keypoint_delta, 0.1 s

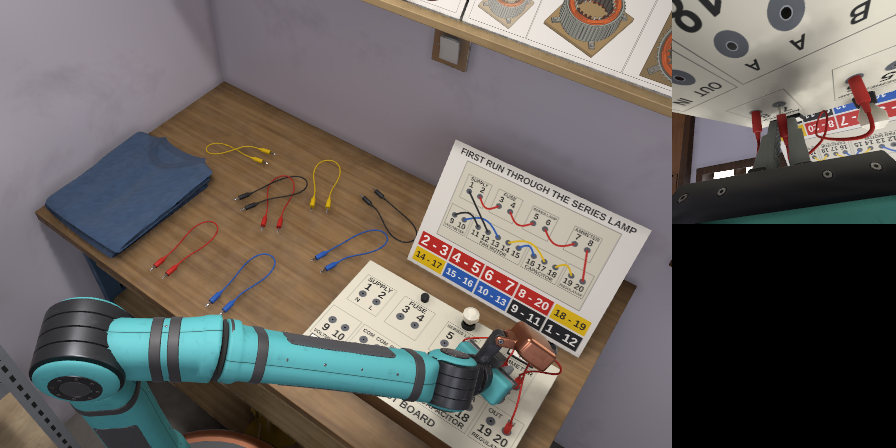R 307 1064 577, 60 66 46, -61 0 79, 11. Camera 1153, 0 75 66, 100 1 0

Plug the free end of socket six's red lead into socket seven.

R497504497494503502500503495
